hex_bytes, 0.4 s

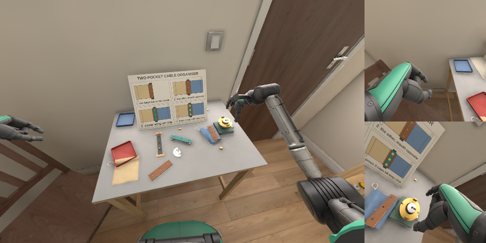R 263 422 479, -1 100 3, -19 -3 98, 58, tips 15 -3 125, 15 97 125, 6 43 74, -10 40 66, -21 39 60. L -509 344 270, 36 89 28, 56 3 -83, 11, tips 15 -28 125, 15 -65 126, 7 -44 74, -10 -40 66, -21 -39 59. Base. Camera 544, 1 71 70, 100 -1 0

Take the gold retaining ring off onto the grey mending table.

8A88159EE8018037E36657FF8077F38007FA807800800800800800800800800800800800800800800800E23800800800800800800800800800800800800800800800800800800
